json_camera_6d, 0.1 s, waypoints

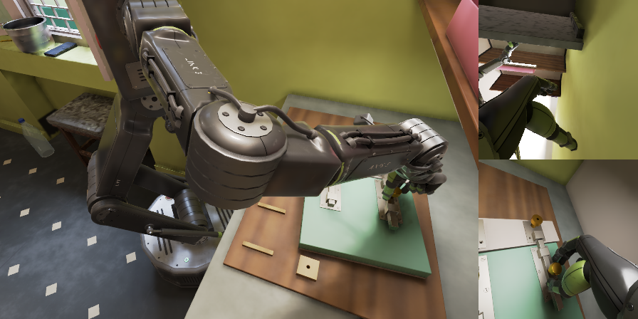R 349 70 561, 2 70 71, 87 -36 34, 34, tips 15 22 124, 24 71 126, 6 71 125, -10 41 65, -21 39 58. L -113 -273 1036, 44 -88 -19, -76 -47 45, 96, tips 15 12 123, 21 -106 124, 4 -106 125, -13 -107 122, -28 -104 102. Base. Camera 1344, -3 -70 -72
{"right": {"position": [0.349, 0.070, 0.561], "rotation": [-0.494, -0.612, 0.618, 0.870, -0.362, 0.336], "gripper": 0.034, "thumb": [0.015, 0.022, 0.124], "index": [0.024, 0.071, 0.126], "middle": [0.006, 0.071, 0.125], "ring": [-0.010, 0.041, 0.065], "little": [-0.021, 0.039, 0.058]}, "left": {"position": [-0.113, -0.273, 1.036], "rotation": [0.483, 0.058, 0.874, -0.757, -0.474, 0.450], "gripper": 0.096, "thumb": [0.015, 0.012, 0.123], "index": [0.021, -0.106, 0.124], "middle": [0.004, -0.106, 0.125], "ring": [-0.013, -0.107, 0.122], "little": [-0.028, -0.104, 0.102]}, "base": [0.000, 0.000, 0.000]}

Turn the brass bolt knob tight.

{"right": {"position": [0.349, 0.069, 0.561], "rotation": [-0.732, -0.472, 0.491, 0.681, -0.529, 0.507], "gripper": 0.034, "thumb": [0.015, 0.022, 0.124], "index": [0.024, 0.071, 0.126], "middle": [0.006, 0.071, 0.125], "ring": [-0.010, 0.040, 0.065], "little": [-0.021, 0.039, 0.060]}, "left": {"position": [-0.113, -0.273, 1.036], "rotation": [0.483, 0.059, 0.873, -0.757, -0.473, 0.451], "gripper": 0.096, "thumb": [0.015, 0.012, 0.123], "index": [0.021, -0.106, 0.124], "middle": [0.004, -0.106, 0.125], "ring": [-0.013, -0.107, 0.122], "little": [-0.028, -0.104, 0.102]}, "base": [0.000, 0.000, -0.001]}
